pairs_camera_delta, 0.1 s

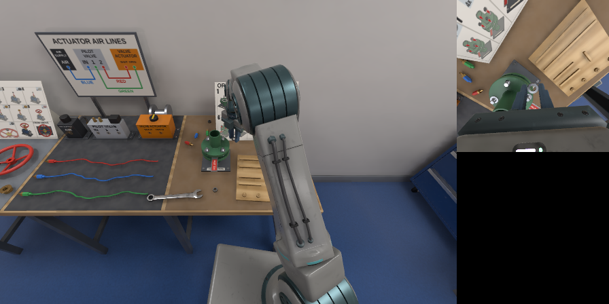R 26 -63 814, 0 67 74, 71 53 -47, 23. Base. Camera 740, 0 -66 -75

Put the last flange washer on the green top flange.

position x=-32 y=-29 z=+13 rotation rx=+0.2 ry=-0.1 rz=+0.1 grip=-23 | base forward=+0 left=+0 turn_left=+0.0
